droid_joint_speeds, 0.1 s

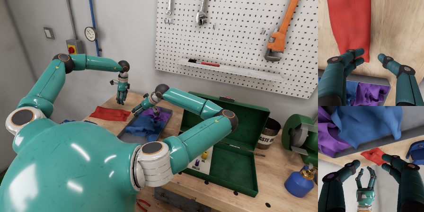R joints 98 65 -63 119 90 -54 -79, 479 -14 116, 24 60 -77, -92 39 2, 48, tips 0 -33 146, 12 32 147, -12 32 147. L joints 129 48 -108 75 -65 79 50, 586 149 84, 1 9 -100, 100 6 1, 30, tips 0 24 146, 12 -23 147, -12 -23 147. Torso joints 426. Base. Camera -239 -321 665, 81 22 -55, 29 -95 5

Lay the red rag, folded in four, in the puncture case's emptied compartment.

[-0.20, 0.21, 0.08, 0.16, 0.04, 0.24, -0.55, 0.61, 0.000, 0.000, 0.000, 0.000, 0.000, 0.000, 0.000, 0.000, 0.000, -0.06, -0.19, 0.05, -0.17, -0.03, 0.03, -0.29, 0.76, 0.000, 0.000, 0.000, 0.000, 0.000, 0.000, 0.000, 0.000, 0.000, 0.000, 0.000, 0.000, 0.00]
